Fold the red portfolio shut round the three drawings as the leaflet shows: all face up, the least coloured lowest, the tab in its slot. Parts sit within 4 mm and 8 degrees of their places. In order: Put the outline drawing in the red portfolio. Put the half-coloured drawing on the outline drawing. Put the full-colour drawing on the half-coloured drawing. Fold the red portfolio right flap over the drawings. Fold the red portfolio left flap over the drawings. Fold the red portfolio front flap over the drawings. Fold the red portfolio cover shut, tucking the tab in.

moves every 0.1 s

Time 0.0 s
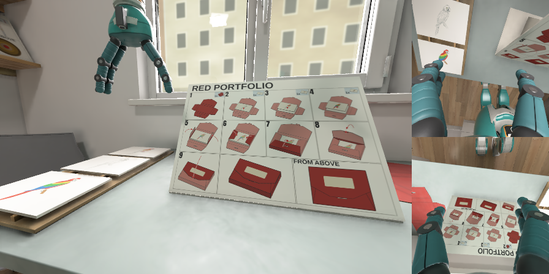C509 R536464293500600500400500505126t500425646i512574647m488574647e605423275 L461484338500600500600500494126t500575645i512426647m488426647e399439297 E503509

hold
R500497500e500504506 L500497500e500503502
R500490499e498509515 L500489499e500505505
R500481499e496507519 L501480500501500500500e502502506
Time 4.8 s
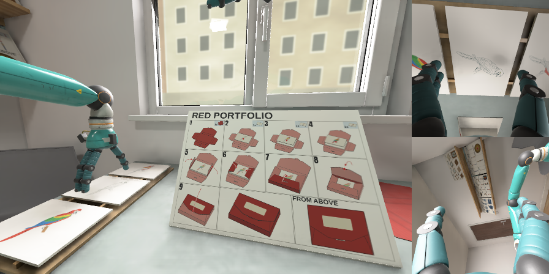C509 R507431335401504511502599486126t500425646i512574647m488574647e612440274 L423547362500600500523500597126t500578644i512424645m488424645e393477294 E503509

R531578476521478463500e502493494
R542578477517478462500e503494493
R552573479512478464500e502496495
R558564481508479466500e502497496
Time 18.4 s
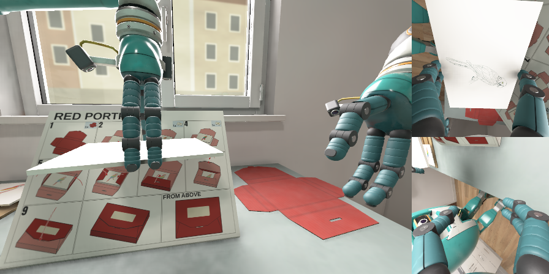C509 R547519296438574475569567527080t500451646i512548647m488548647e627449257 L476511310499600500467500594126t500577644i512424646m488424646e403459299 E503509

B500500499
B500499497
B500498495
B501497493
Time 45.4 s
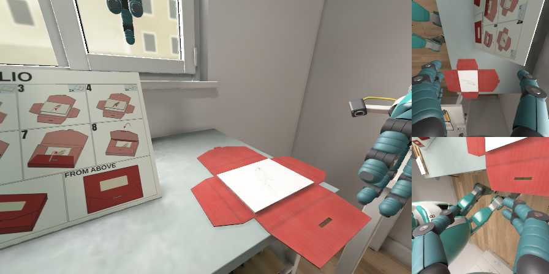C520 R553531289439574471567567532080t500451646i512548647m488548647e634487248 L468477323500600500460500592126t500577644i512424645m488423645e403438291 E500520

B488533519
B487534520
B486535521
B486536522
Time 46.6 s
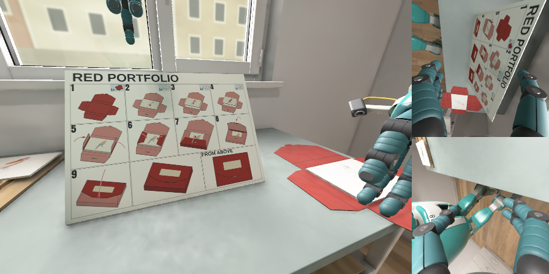C520 R553531289440574471567567532080t500451646i512548647m488548647e634487248 L468477323500600501461500592126t500577644i512424645m488423645e402438290 E500520

B496509505
hold
hold
hold
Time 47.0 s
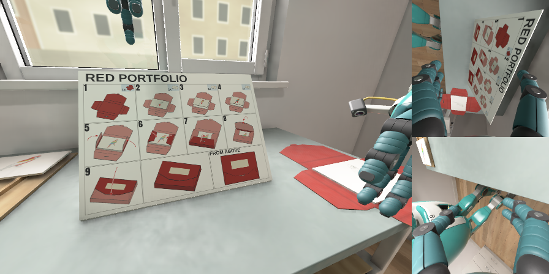C520 R553531289440574471567567532080t500451646i512548647m488548647e635487248 L468477323500600501461500592126t500577644i512424645m488423645e404438291 E500520

hold
hold
L492500501
L483500503
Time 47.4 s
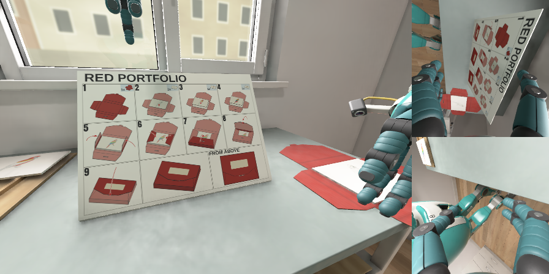C520 R553531289439574471567567532080t500451646i512548647m488548647e634487248 L468477323500600501461499592126t500577644i512424645m488423645e403438290 E500520

L470500506500501500500
L458500508
L448501509500501500500
L443502510500502500500
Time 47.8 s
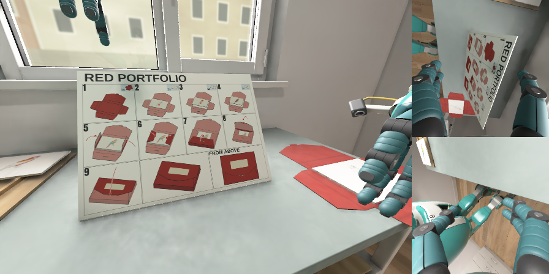C520 R553531289439574471567567532080t500451646i512548647m488548647e634487248 L450477327500600501462499592126t500577644i512424645m488423645e392440284 E500520

L441504510500502500500
L442507509500502500500
L443512508
L443516508500501501500e480505477
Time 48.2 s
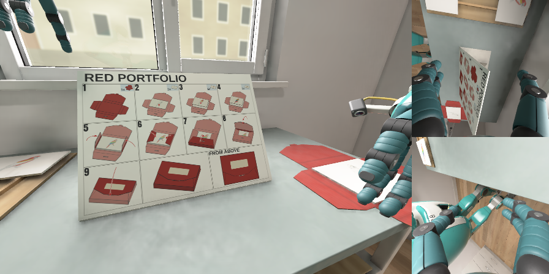C520 R553531289439574471567567532080t500451646i512548647m488548647e634487248 L424480331501600500464500593126t500577644i512424645m488423645e380444274 E500520

L444521507500502501500
L448525507
L451532507500501500500
L455537507500501500500
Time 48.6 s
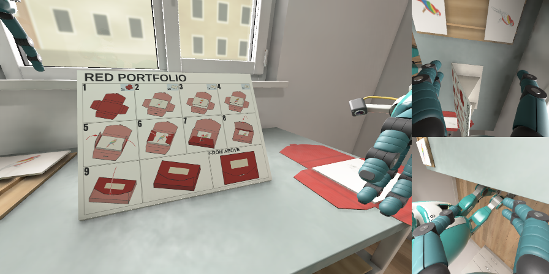C520 R553530289439574471567567532080t500451646i512548647m488548647e634487248 L401491334501600500466501594126t500577644i512424645m488423645e374447266 E500520

L458542508501502501500
L461544508
L463545507500501500500
L466545507500501500500
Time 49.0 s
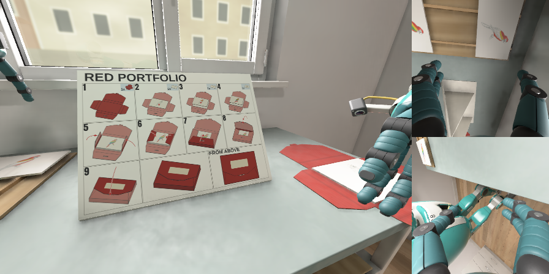C520 R553530289439574471567567532080t500451646i512548647m488548647e634487248 L384510337500600500468501595126t500577644i512424645m488423645e371453264 E500520

L469546508501502501500
L473546508501502501500e502513508
L475545507e504514510
L478543507501501500500e504519511
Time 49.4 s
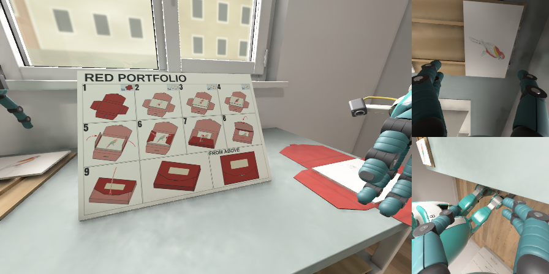C520 R553531289439574471567567532080t500451646i512548647m488548647e634487248 L372531341500600500471501596126t500577644i512424645m488423645e372460267 E500520

L481538506
L485531505500501501500
L490518504
L494512502
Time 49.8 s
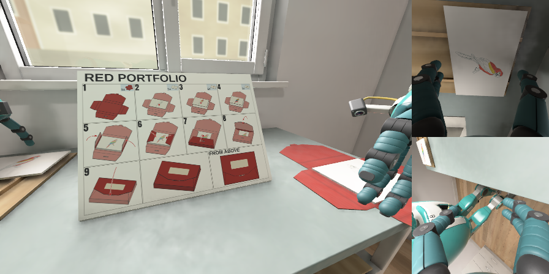C520 R553531289439574471567567532080t500451646i512548647m488548647e634487248 L365544343500600499472501596126t500577644i512424645m488423645e374468271 E500520

L497505501
hold
hold
hold
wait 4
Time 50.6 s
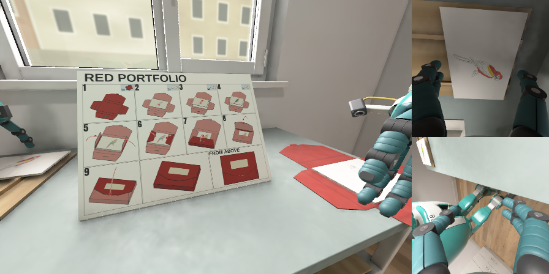C520 R553531289439574471567567532080t500451646i512548647m488548647e634487248 L364546343500600500472500596126t500577644i512424645m488423645e374468271 E500520

L501504501
L501508502
L501511501500501500500
L501511501
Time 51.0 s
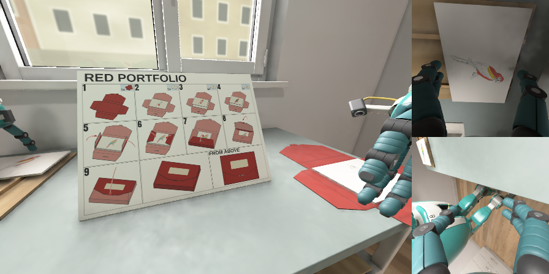C520 R553531289439574471567567532080t500451646i512548647m488548647e634487248 L365549343500600500473500596126t500577644i512424645m488423645e375470272 E500520

L501511501
L501510500
L500508500
L500505500
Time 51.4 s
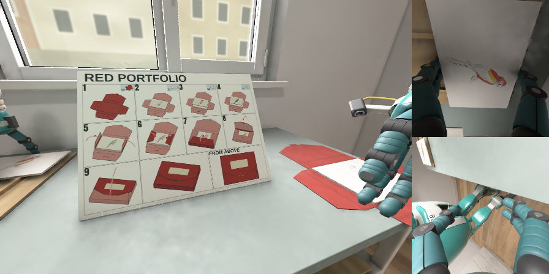C520 R553531289439574471567567532080t500451646i512548647m488548647e634487248 L365553344500600500473500596126t500578643i512423644m488423645e375472273 E500520

L500503500
Li500501501
Lt500494503i500499500m500503501
Lt500490504i500503501m500506502
Lt500487505i500506502m500508503
Lt500487505i500507503m500510504
hold
Lt500488504
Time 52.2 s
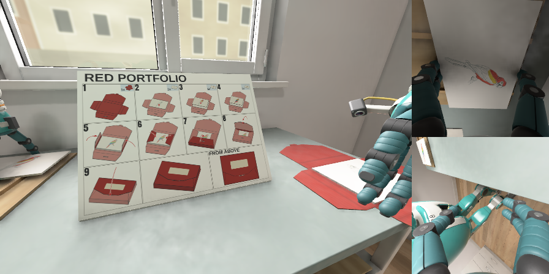C520 R553531289439574471567567532080t500451646i512548647m488548647e634487248 L365553344500600500473500596126t500576645i512422645m488423645e375472273 E500520

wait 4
L500498500
L500495500
L500488500
L501482499
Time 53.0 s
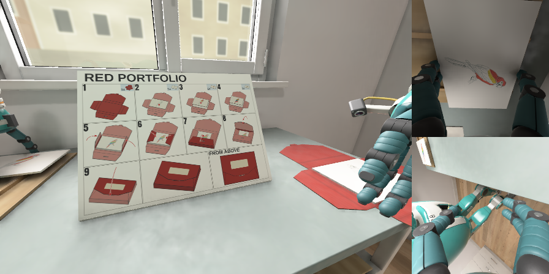C520 R553531289439574471567567532080t500451646i512548647m488548647e634487248 L365551344500600500473500596126t500576645i512422645m488423645e375471272 E500520

L503474496
L507467492500499499500
L510458488
L513453486500499500500t500490503i500508502m500511504
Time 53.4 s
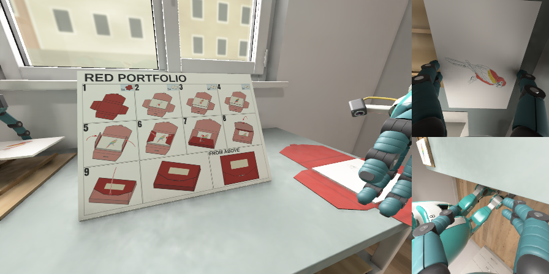C520 R553531289439574471567567532080t500451646i512548647m488548647e634487248 L368537340500600500472500596126t500576645i512422645m488423645e371463267 E500520

L516450484500499500500
L518449484499498499500
L519450485
L521450485499499499500
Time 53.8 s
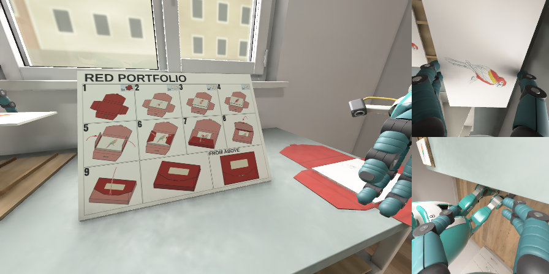C520 R553531289439574471567567532080t500451646i512548647m488548647e634487248 L374517335500600501470499595126t500576644i512423644m488423645e368454259 E500520

L523450486
L525451486499499500500
L529456487499498500500
L534460489e504487501
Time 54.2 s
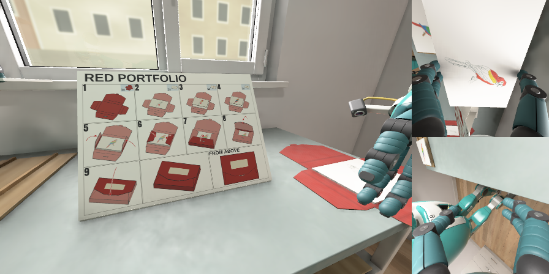C520 R553531289439574471567567532080t500451646i512548647m488548647e634487248 L386493327500600500468500595126t500576644i512423644m488423645e368448255 E500520

L541468491500499499500
L547474492500499499500
L551480493499498500500
L554483495
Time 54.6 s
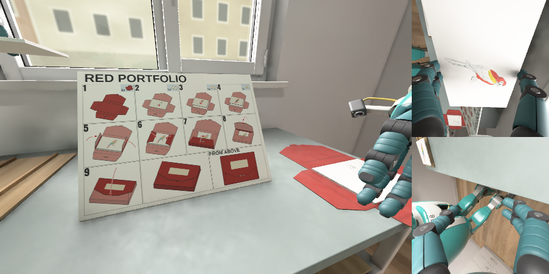C520 R553531289440574471567567532080t500451646i512548647m488548647e634487248 L406481324500600501466499594126t500576644i512423644m488423645e371444260 E500520

L554488497499499500500
L555491498
L556496499500499499500e522494528
L557498501500498499500e526492529
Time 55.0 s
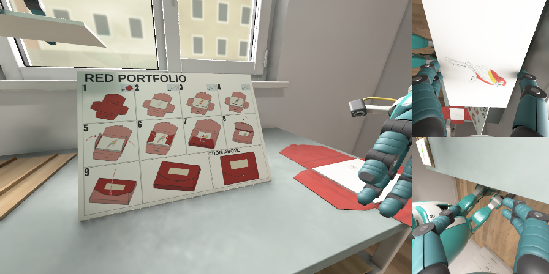C520 R553531289440574471567567532080t500451646i512548647m488548647e634487248 L427477322500600500465500594126t500576644i512423644m488423645e380442272 E500520

L556499502
L556500503500499500500
L552501502500499500500
L544500502
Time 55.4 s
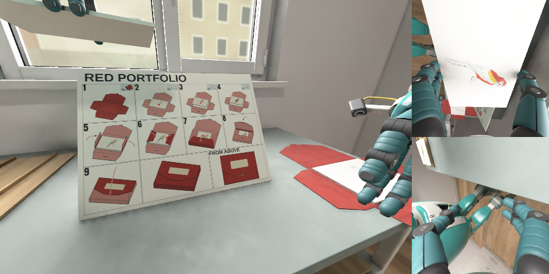C520 R553531289440574471567567532080t500451646i512548647m488548647e634487248 L454477323500600500462500593126t500576644i512423644m488423645e393440285 E500520

L532500501500499499500
L521500501
L510500500
L503500500
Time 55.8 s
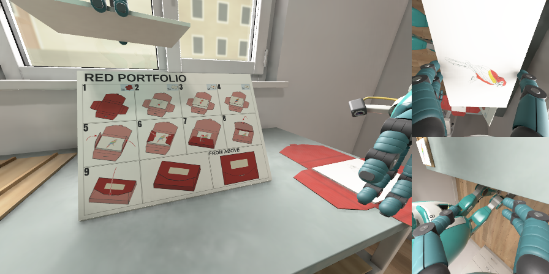C520 R553531289440574471567567532080t500451646i512548647m488548647e634487248 L464477324500600500462500592126t500576644i512423644m488423645e401440290 E500520

Lt500490504i500508504
hold
hold
hold
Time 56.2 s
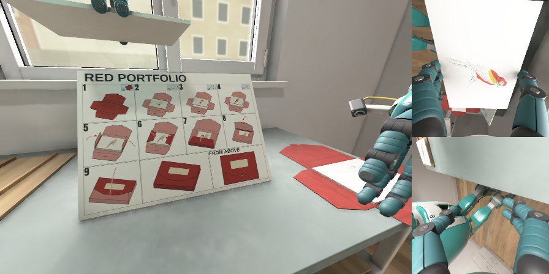C520 R553531289439574471567567532080t500451646i512548647m488548647e634487248 L464477324500600500462500592126t500577644i512424645m488424645e400440290 E500520

hold
B501498499
B502495497
B503490495
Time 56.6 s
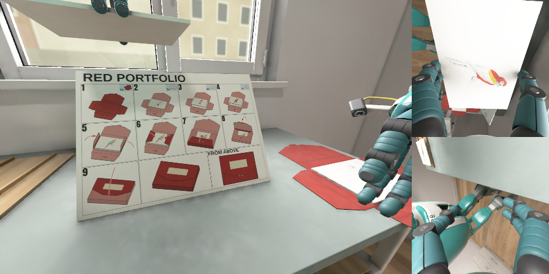C520 R553531289440574471567567532080t500451646i512548647m488548647e635487248 L464477324501600500462500592126t500577644i512424645m488424646e401440290 E500520

B505485492
B507480489
B509476487
B510472485
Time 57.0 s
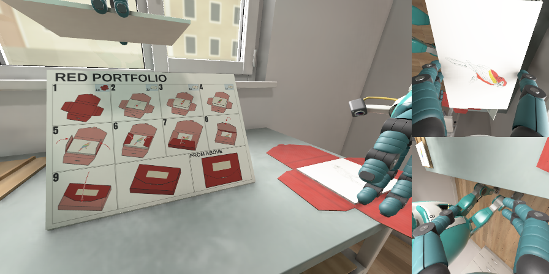C520 R553531289440574471567567532080t500451646i512548647m488548647e636487248 L464477324501600500462500592126t500577644i512424645m488424646e402440291 E500520

B511469483
B511466482
B512464481
B513463481
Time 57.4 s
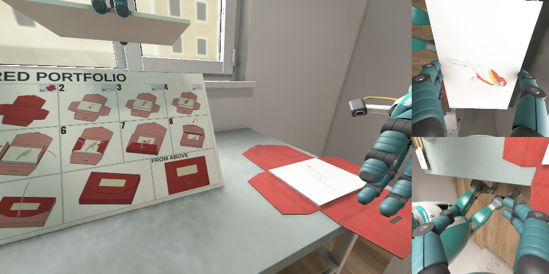C520 R553531289439574471567567532080t500451646i512548647m488548647e634487248 L464477324501600500462500592126t500577644i512424645m488424646e401440290 E500520

B513463480
B512464480
B512465481
B512467482
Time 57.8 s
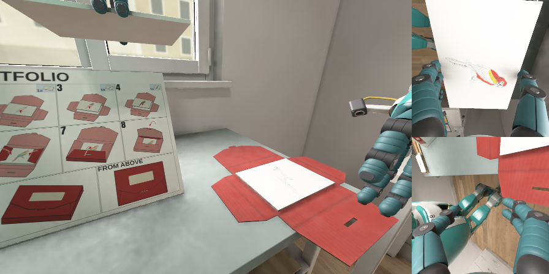C520 R553531289439574471567567532080t500451646i512548647m488548647e634487248 L464477324500600500462500592126t500577644i512424645m488424646e400440290 E500520

B511470484
B509473485
B508476487
B507481490
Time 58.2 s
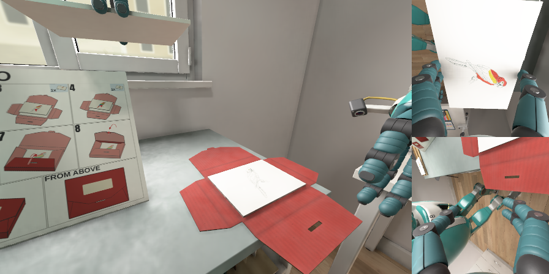C520 R553531289439574471567567532080t500451646i512548647m488548647e634487248 L464477324500600500462500592126t500577644i512424645m488424646e400440290 E500520

B505486492
B503491495
B501496498
hold
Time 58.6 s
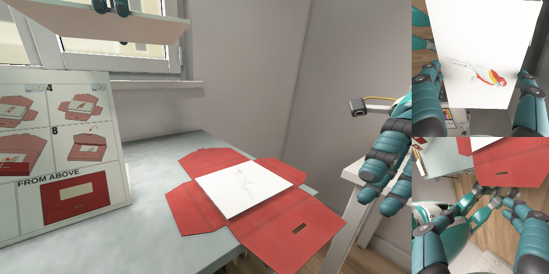C520 R553531289439574471567567532080t500451646i512548647m488548647e634487248 L464477324500600500462500592126t500577644i512424645m488424646e400440290 E500520

hold
hold
hold
Li500506502
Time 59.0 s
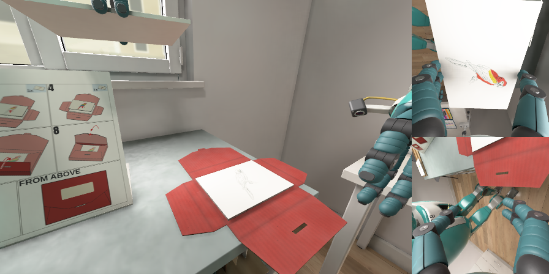C520 R553531289439574471567567532080t500451646i512548647m488548647e634487248 L464477324500600500462500592126t500577644i512424645m488424646e400440290 E500520

hold
hold
L505503501
L512508501
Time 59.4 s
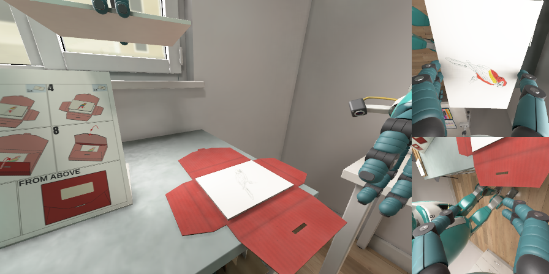C520 R553531289439574471567567532080t500451646i512548647m488548647e634487248 L465477324501600500462500592126t500577644i512424645m488424646e401440290 E500520

L522514502500499500500
L531519503
L538524504500498500500
L541527504
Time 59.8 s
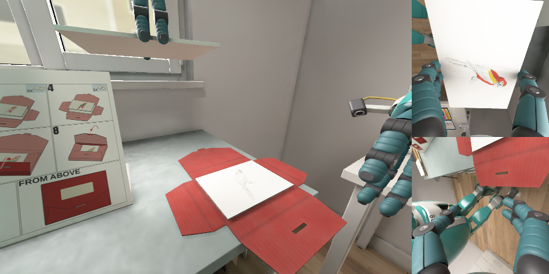C520 R553531289440574471567567532080t500451646i512548647m488548647e634487248 L478485325500600500460500592126t500577644i512424645m488424646e410443296 E500520

L543528504500498500500
L542529504
L539531504501499500500
L535535503501498500500
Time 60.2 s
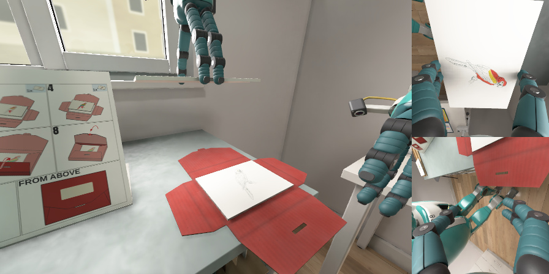C520 R553531289440574471567567532080t500451646i512548647m488548647e634487248 L494497327500600499458501591126t500577644i512424645m488424646e426449302 E500520

L529539503
L525544503500499499500
L523546502501498499500
L521546502501498500500
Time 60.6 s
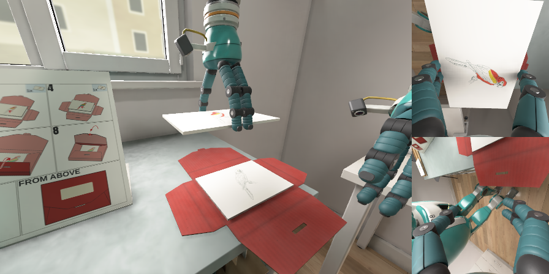C520 R553531289440574471567567532080t500451646i512548647m488548647e634487248 L506515328500600499456500590126t500577644i512424645m488424646e436458305 E500520

L521546502
L521547502500498500500
L521546502
L520543502501499499500
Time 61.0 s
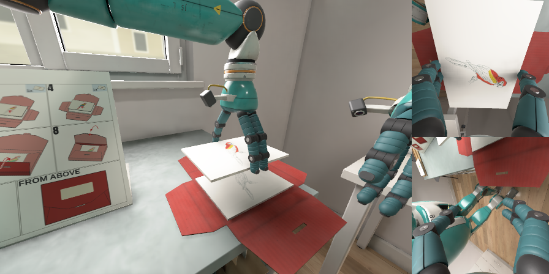C520 R553531289440574471567567532080t500451646i512548647m488548647e634487248 L517538329499600499453500588126t500577644i512424645m488424646e447470305 E500520

L517535502501499499500
L513527502
L509519501
L505511501
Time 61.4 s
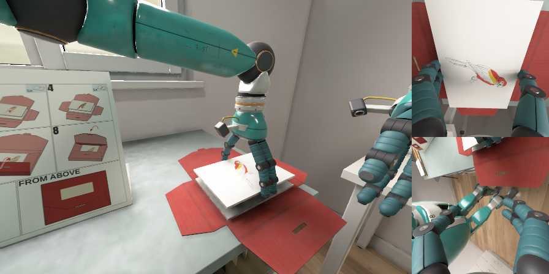C520 R553531289440574471567567532080t500451646i512548647m488548647e634487248 L523550329500600500452500588126t500577644i512424645m488424646e454478304 E500520

L503504500
L501501500
hold
hold
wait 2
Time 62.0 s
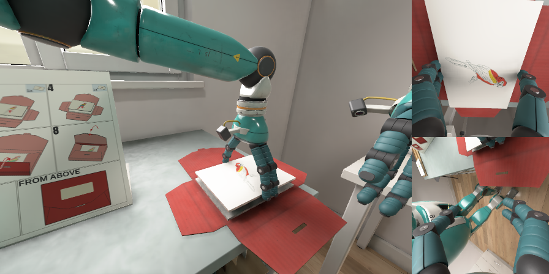C520 R553531289439574471567567532080t500451646i512548647m488548647e634487248 L524552329500600500452500588126t500577644i512424645m488424646e455478304 E500520

hold
L500502500
L500504501
L501506501500501500500
L501507500
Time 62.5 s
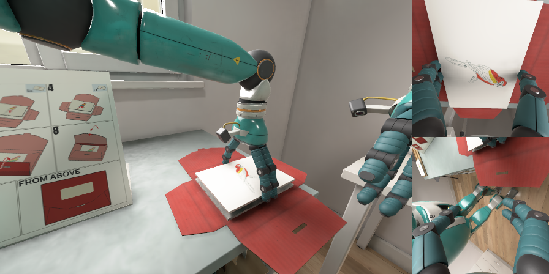C520 R553531289439574471567567532080t500451646i512548647m488548647e634487248 L524553330500600500452500588126t500577644i512424645m488424646e455479303 E500520

L500506500
L499505500t500492503i500505502m500508503
Lt500497501i500502501m500503501
Lt500501500i500499500m500499500
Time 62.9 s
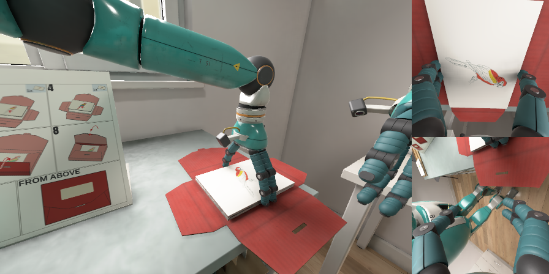C520 R553531289439574471567567532080t500451646i512548647m488548647e634487248 L524555330500600500453500588126t500577644i512424645m488424646e455480303 E500520

Lt500502499i500498499m500498499
Lt500503499i500497498m500497498
Lt500504498i500496497m500496497
Lt500508494i500492495m500493495
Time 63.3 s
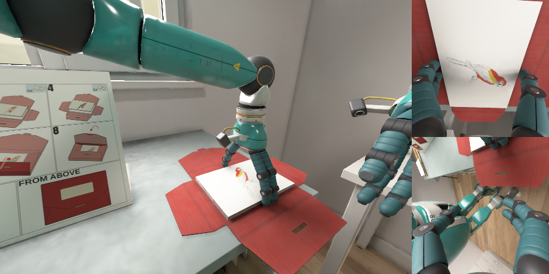C520 R553531289439574471567567532080t500451646i512548647m488548647e634487248 L524555330500600500453500588126t500581643i512421643m488421644e455480303 E500520

Lt500506495i500494496
Lt500504497i500496498
hold
hold
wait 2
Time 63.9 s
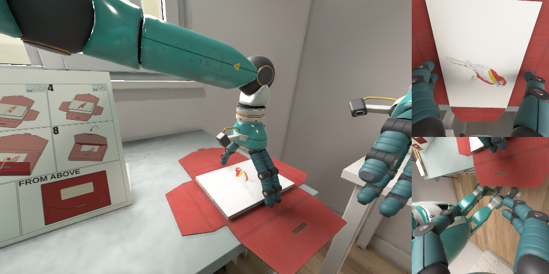C520 R553531289439574471567567532080t500451646i512548647m488548647e634487248 L524555330500600500453500588126t500587638i512415640m488415640e455480303 E500520

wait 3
L500497500
L500493500
L500488500e498489502
L498484498t500495503i500506503m500503502
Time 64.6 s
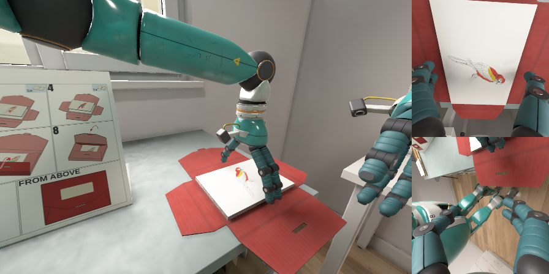C520 R553531289439574471567567532080t500451646i512548647m488548647e634487248 L524552330500600500453500588126t500587638i512415640m488415640e455478304 E500520

L493478493500502500500t500494504i500507504m500504503
L486474488500504500500
L478472481500506500500t500496503i500505503m500504503
L471472475499507500500t500496502m500505503
